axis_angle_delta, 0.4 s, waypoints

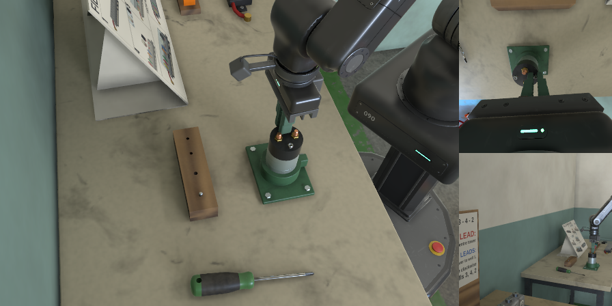R 382 -129 121, 0 0 -100, -43 -90 0, 8. Camera 803 160 731, -41 -41 -82, -74 67 4

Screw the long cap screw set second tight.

position: 0.0 0.0 0.0; rotation: 0.00 0.00 -1.00 49.1; gripper: 0.0
